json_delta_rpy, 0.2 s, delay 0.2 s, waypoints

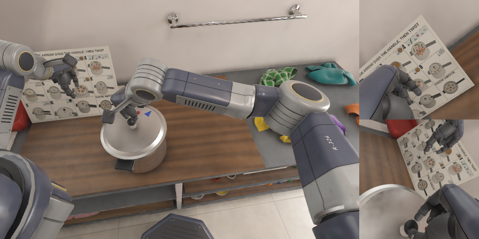R 391 238 244, 0 0 -100, 43 90 0, 6, tips 15 32 124, 16 62 125, 7 44 74, -10 40 66, -21 39 59. L 463 466 255, 0 0 -100, -94 -34 0, 24, tips 15 -20 124, 15 -74 125, 6 -43 74, -10 -40 66, -21 -39 60. Base. Head 12 54. Camera 105 17 693, 57 11 -82, 20 -98 0

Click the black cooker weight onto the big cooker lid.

{"right": {"position": {"x": 0.4, "y": 0.0, "z": -5.7}, "rotation": {"roll": -0.2, "pitch": -0.2, "yaw": -0.1}, "grip": 0.03, "thumb": {"thumb_x": 0.1, "thumb_y": 1.8, "thumb_z": -0.3}, "index": {"index_x": 0.0, "index_y": -2.7, "index_z": 0.4}, "middle": {"middle_x": -0.1, "middle_y": 0.4, "middle_z": 0.3}, "ring": {"ring_x": -0.1, "ring_y": -0.3, "ring_z": 0.5}, "little": {"little_x": 0.0, "little_y": -0.3, "little_z": 0.2}}, "left": {"position": {"x": -0.2, "y": -0.3, "z": 0.0}, "thumb": {"thumb_x": -0.1, "thumb_y": -0.3, "thumb_z": 0.0}, "index": {"index_x": 0.1, "index_y": 0.9, "index_z": 0.2}, "middle": {"middle_x": 0.0, "middle_y": -0.2, "middle_z": -0.2}, "ring": {"ring_x": -0.1, "ring_y": -0.9, "ring_z": -0.3}, "little": {"little_x": -0.2, "little_y": 0.1, "little_z": -0.1}}, "base": {"forward": 0.1, "left": 0.0, "turn_left": 0.0}}
